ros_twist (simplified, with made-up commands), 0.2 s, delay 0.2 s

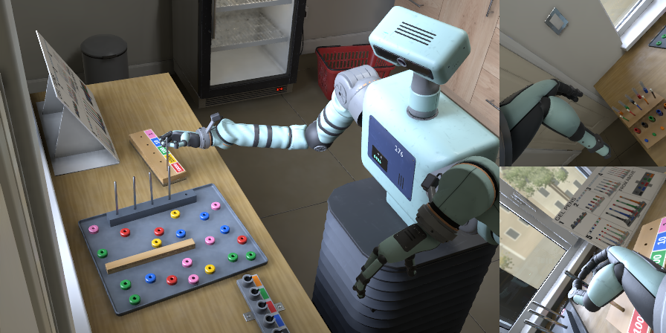R 522 -460 121, 79 61 11, 62 -78 -13, 0, tips 18 28 91, 16 45 91, 6 38 53. L 404 389 426, 0 0 -100, -100 0 0, 81, tips 13 10 103, 18 -89 104, 3 -90 105. Base. Camera 889 870 1137, -34 -71 -62, -92 39 6

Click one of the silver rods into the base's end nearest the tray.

right_twist: {linear: {x: -0.105, y: 0.013, z: 0.026}, angular: {x: -0.06, y: -0.07, z: 0.00}}
right_gripper: {position: 0.014}
right_thumb: {thumb_x: -0.007, thumb_y: 0.004, thumb_z: -0.003}
right_index: {index_x: -0.006, index_y: 0.001, index_z: 0.000}
right_middle: {middle_x: 0.000, middle_y: 0.000, middle_z: 0.015}
left_twist: {linear: {x: -0.001, y: -0.001, z: 0.002}, angular: {x: 0.00, y: 0.00, z: 0.00}}
left_gripper: {position: 0.081}
left_thumb: {thumb_x: 0.000, thumb_y: 0.000, thumb_z: 0.000}
left_index: {index_x: 0.000, index_y: 0.000, index_z: 0.000}
left_middle: {middle_x: 0.000, middle_y: 0.000, middle_z: 0.000}
cmd_vel: {linear: {x: 0.000, y: 0.000}, angular: {z: 0.00}}
